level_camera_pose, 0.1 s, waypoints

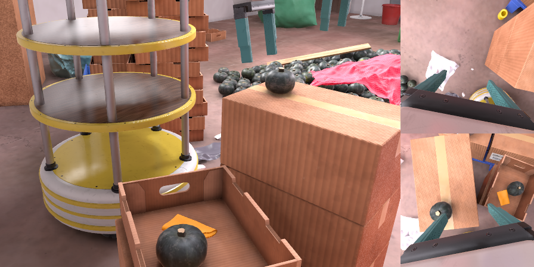R 141 210 917, 16 98 -16, -60 -3 -80, 110. L 421 198 1268, 0 100 0, -69 0 -73, 110. Camera 898, 0 41 91, 100 0 0
R535553479516598484440497420110 L605549567500600500431500427110

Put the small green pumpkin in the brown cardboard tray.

R547554496516598492458499409110
